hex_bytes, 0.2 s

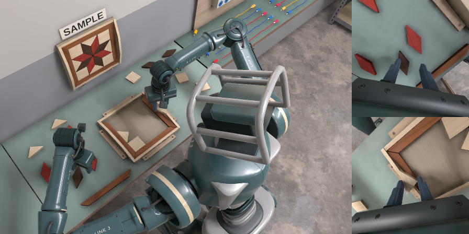R 1 979 674, 0 100 0, -94 1 -34, 33. L -262 991 416, 1 100 0, 93 0 -37, 46. Base. Camera 1051, 5 84 54, 100 -6 0

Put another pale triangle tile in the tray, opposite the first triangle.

7E08D285480480258AC5E74F78085F7FB7FA77794D800800800
